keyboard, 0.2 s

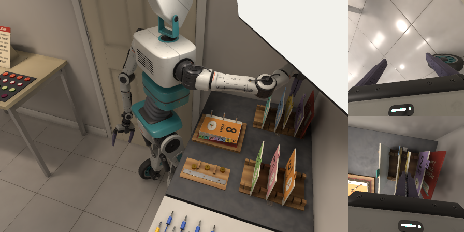R 615 840 1106, 0 100 6, 94 2 -35, 4. L -421 1468 1345, -29 94 -18, 79 34 52, 128. Base. Camera 1860, -1 67 75, 100 2 0

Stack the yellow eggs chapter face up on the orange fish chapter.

R> a11 r23 s35 i7 l2 x4
